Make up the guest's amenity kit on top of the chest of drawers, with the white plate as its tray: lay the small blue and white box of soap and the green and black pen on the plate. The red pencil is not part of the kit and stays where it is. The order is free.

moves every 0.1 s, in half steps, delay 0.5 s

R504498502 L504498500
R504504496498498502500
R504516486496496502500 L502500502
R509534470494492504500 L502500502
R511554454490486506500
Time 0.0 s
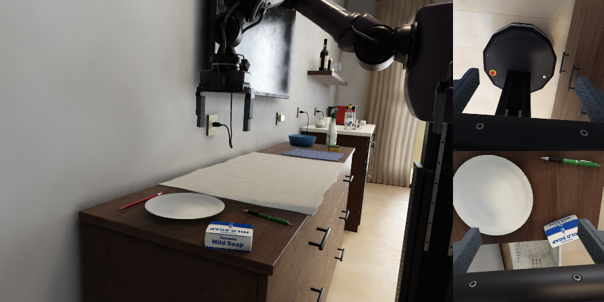C509 R497515436500600500589500455110e541417492 L611509391500600500411500545110e675409362

R516566446486482506500
R516570440484482506500
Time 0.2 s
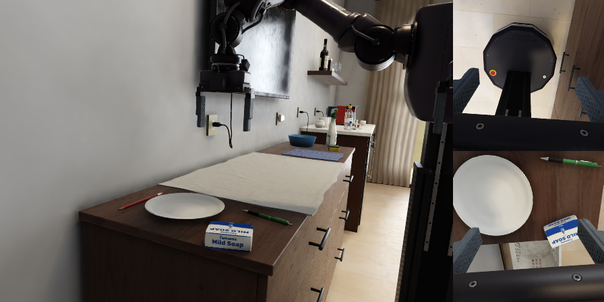C509 R497516436500600499590500455110e541417492 L611509391500600500411500545110e675409362

R516570438484482506500e467552481
R516572440484480506500e467556475
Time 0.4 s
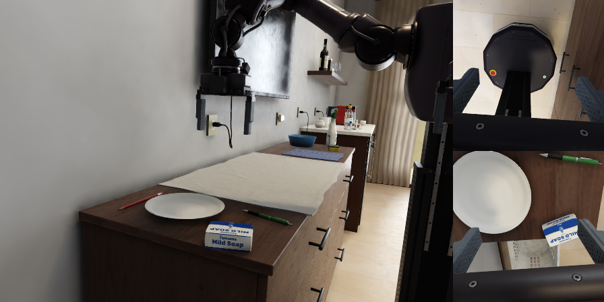C509 R498520433499600497591500458110e539420492 L611509391500600500411500545110e675409362

R516570440484482504500e469560479
R516566442484482504500e473560479
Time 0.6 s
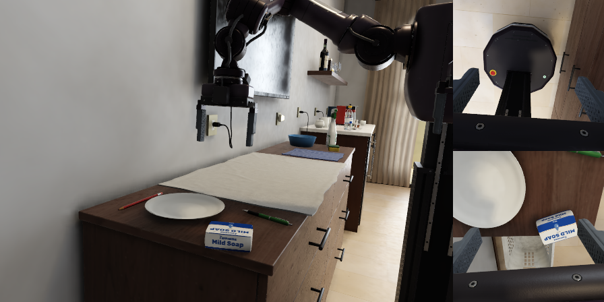C509 R499527426497600492593500464110e535424491 L611509391500600500411500545110e675409362

R513554454488486504500
R511536468490490502500
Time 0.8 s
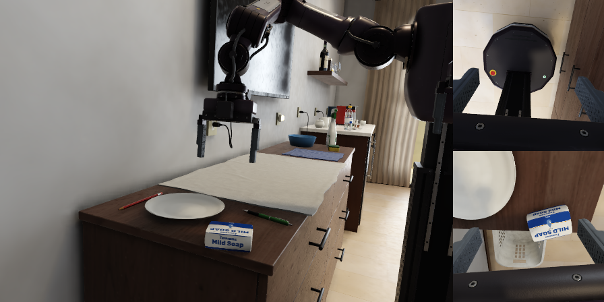C509 R500535419496599486596500471110e532430489 L611509391500600500411500545110e675409362

R509516482
hold
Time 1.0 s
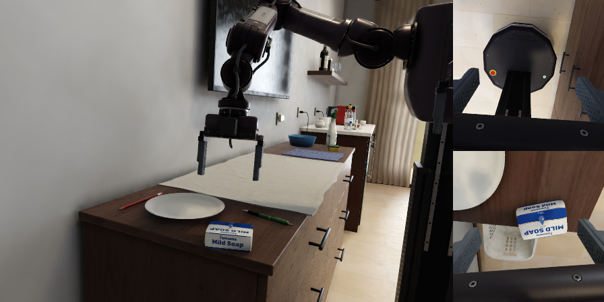C509 R502543413496598480598500478110e528436487 L611509391500600500411500545110e675409362

hold
R502498502
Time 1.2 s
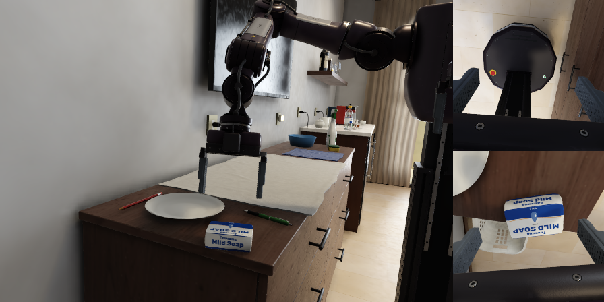C509 R503550407496597476599500484110e526442485 L611509391500600500411500545110e675409362

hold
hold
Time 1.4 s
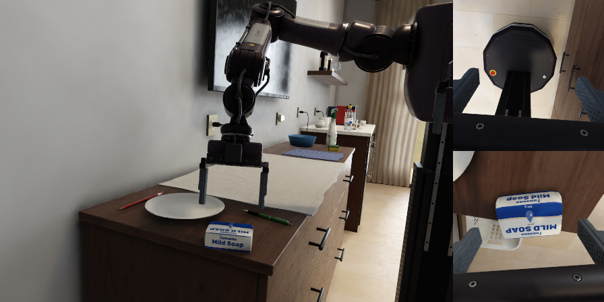C509 R503553405497596473599499486110e525443484 L611509391500600500411500545110e675409362

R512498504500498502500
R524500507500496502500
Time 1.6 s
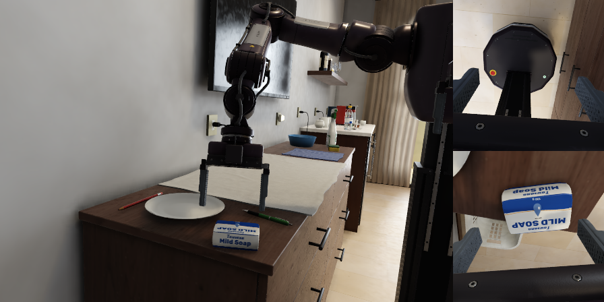C509 R504553405496596473599500486110e525443484 L611509391500600500411500545110e675409362

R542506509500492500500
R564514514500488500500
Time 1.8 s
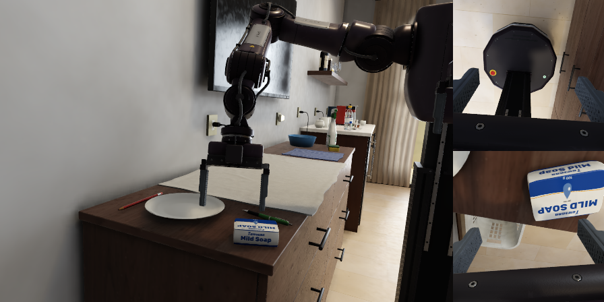C509 R503553405496596473599500486110e525444483 L611509391500600500411500545110e675409362

R558528512500490500500
R534542505
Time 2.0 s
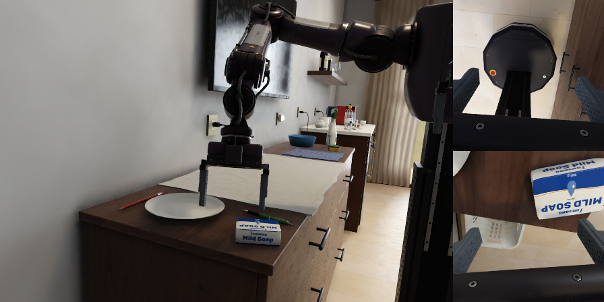C509 R504553405496596473599500486110e525444484 L611509391500600500411500545110e675409362

R514546500
R504536498
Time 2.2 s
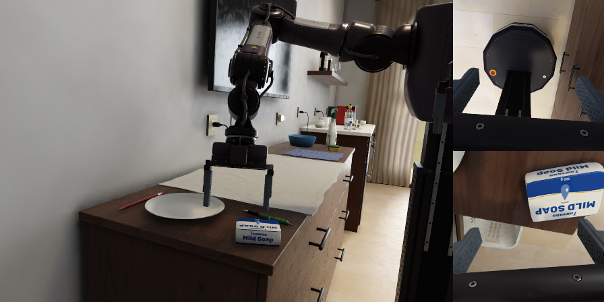C509 R507553405496596473599500488110e525444484 L611509391500600500411500545110e675409362

R502522500
R504512500
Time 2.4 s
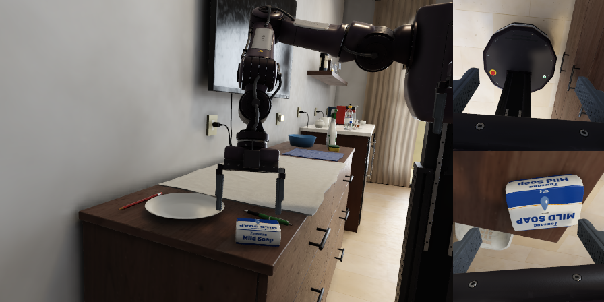C509 R515557406498596473600500493110e525446486 L611509391500600500411500545110e675409362

R502506502
hold
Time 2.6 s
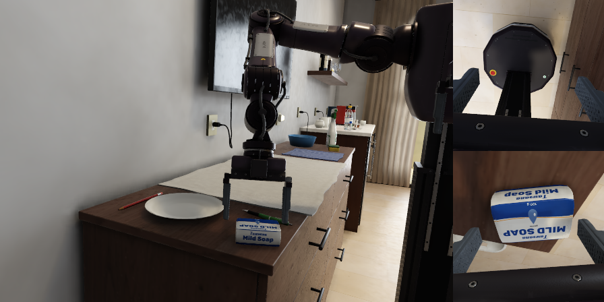C509 R516562406498596473600500494110e524448484 L611509391500600500411500545110e675409362

hold
R502496500498500500468
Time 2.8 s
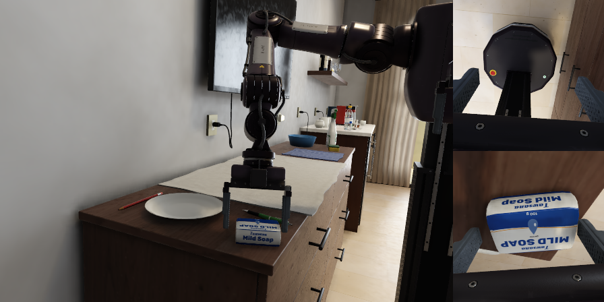C509 R516565406498596473600500494110e523449482 L611509391501600500411500545110e675409362

hold
hold
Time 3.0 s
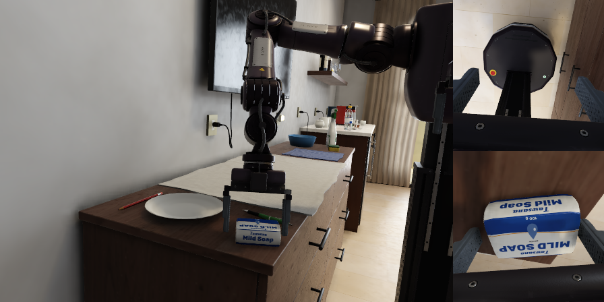C509 R516567406498596473600500494110e523449481 L611509391500600500411500545110e675409362

hold
hold
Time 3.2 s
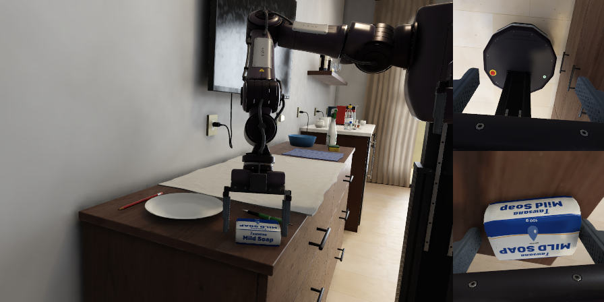C509 R516567406498596473600500494110e523449481 L611509391500600500411500545110e675409362

hold
hold
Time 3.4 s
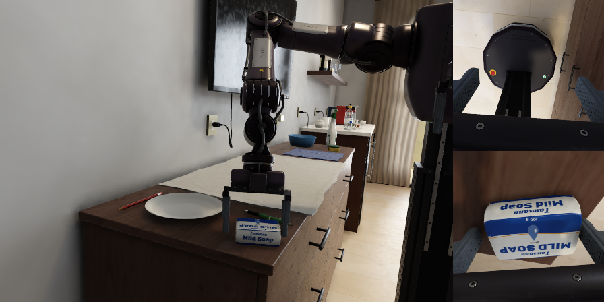C509 R516567406498596472600500494110e523449481 L611509391500600500411500545110e675409362

hold
hold
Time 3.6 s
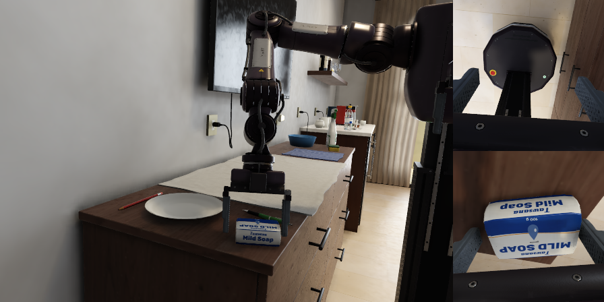C509 R516566406498596472600500494096e523449481 L611509391500600500411500545110e675409362

hold
R504496504
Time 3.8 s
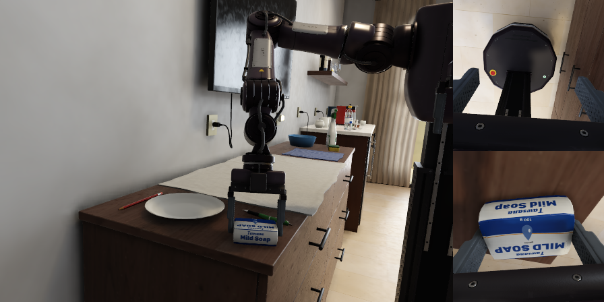C509 R516566406498596472600500494090e523449481 L611509391500600500411500545110e675409362

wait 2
R502492502
R502480502
R502464502e506488512
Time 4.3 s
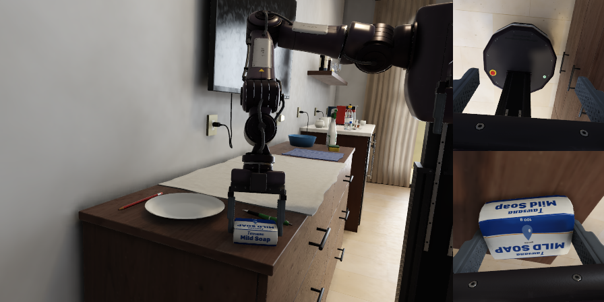C509 R516566406498596472600500494089e523449482 L611509391500600500411500545110e675409362

R496450508e508466504
R486438514e514438500
